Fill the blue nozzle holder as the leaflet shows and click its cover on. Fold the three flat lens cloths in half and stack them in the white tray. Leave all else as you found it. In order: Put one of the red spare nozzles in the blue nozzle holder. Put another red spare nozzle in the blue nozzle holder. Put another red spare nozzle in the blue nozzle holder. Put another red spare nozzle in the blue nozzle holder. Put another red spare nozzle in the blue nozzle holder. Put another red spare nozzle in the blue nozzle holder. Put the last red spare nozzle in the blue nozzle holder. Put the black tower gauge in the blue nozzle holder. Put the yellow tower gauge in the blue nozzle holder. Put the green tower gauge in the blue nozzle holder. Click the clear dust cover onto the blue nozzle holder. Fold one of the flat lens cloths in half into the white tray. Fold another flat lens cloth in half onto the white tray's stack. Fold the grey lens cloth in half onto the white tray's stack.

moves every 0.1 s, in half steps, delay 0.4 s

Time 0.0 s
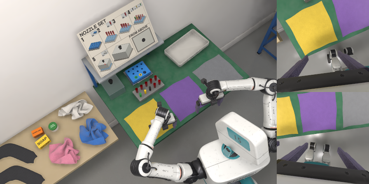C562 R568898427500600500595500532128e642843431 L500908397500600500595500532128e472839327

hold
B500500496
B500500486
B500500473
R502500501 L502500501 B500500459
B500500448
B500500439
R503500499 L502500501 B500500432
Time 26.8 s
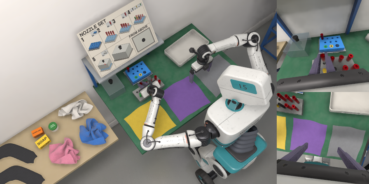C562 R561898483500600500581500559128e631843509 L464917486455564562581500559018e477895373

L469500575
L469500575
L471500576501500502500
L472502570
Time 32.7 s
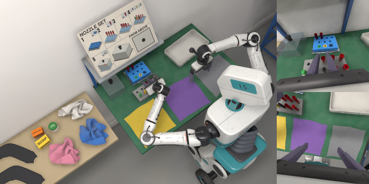C562 R561898484500600500581500559128e631843509 L472922491455564562581500559028e477897381

L500502500
hold
hold
L500500500500500500493
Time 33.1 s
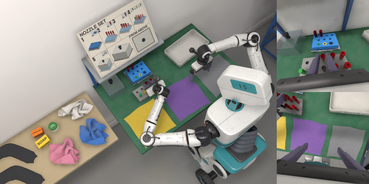C562 R561898484500600500581500559128e631843509 L472926491455564562581500559028e477898380

hold
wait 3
L500500500500500500493
hold
L500500500500500500493
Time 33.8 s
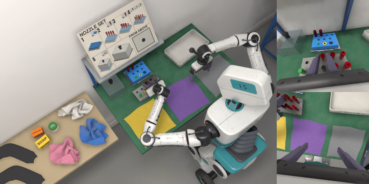C562 R561898484500600500581500559128e631843509 L472926491455564562581500559021e477898380

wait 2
L500494500
L500486500
L500478500
L500474500
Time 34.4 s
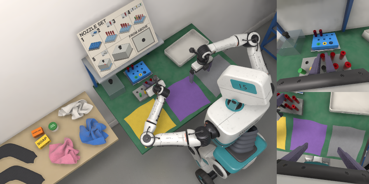C562 R561898484500600500581500559128e631843509 L472926491455564562581500559018e477898380

L500470500
L498466504
L493466520
L484470539e501484539
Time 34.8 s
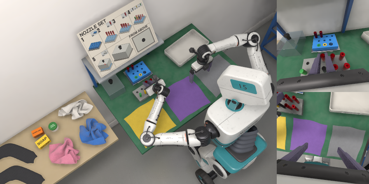C562 R561898484500600500581500559128e631843509 L472922491455564562581500559018e477897381

L476482558e503486548
L471494569
L469500573
L469500575
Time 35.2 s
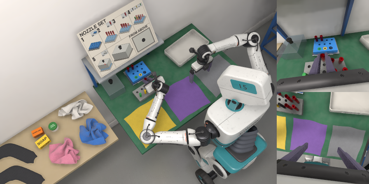C562 R561898483500600500581500559128e631843509 L471916494455565562581500559018e477895383

L469500575
L469500573
L471500569
L473504562
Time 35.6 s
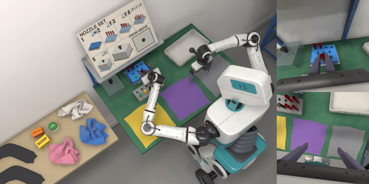C562 R561898484500600500581500559128e631843509 L464915511455565562581500559018e480893399

L480510547
L487514532
L492510516
hold
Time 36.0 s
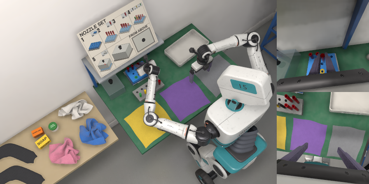C562 R561898484500600500581500559128e631843509 L458915524455565562581500559018e483893410

L500500500
hold
L500502500
L500504500e499496498
